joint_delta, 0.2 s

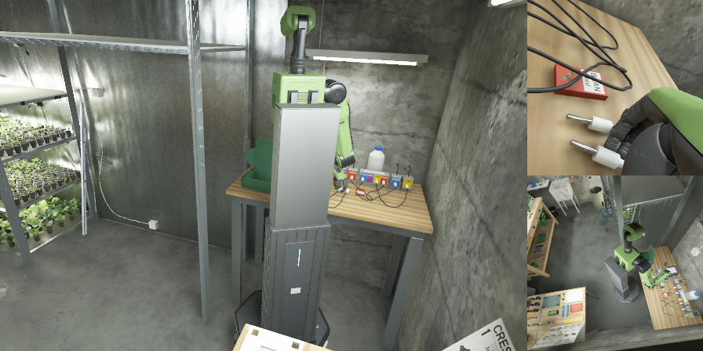R joints 1 21 79 -112 149, 291 -389 894, 1 -5 -100, -90 -44 1, 26, tips 16 26 124, 24 68 125, 6 68 125, -10 40 66. Torso joints 936. Base. Camera -1227 424 1688, 89 -21 -40, -21 -98 4

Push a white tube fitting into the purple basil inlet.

R500500495504499497t499503501i500495500m500497501r500500500 B500500500
